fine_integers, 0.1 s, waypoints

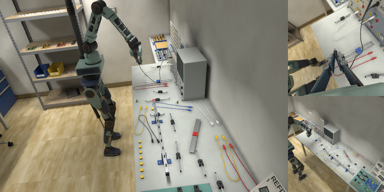R 445 -35 228, 12 48 -87, 97 -25 0, 11. Base. Camera 457 -1773 994, -1 84 -55, 99 -6 -10
44538,-3463,22845,-21815,-16976,-5786,1080,0,0,0

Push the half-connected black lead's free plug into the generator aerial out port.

46769,-868,26855,-22288,-16484,-5934,0,-61,74,1
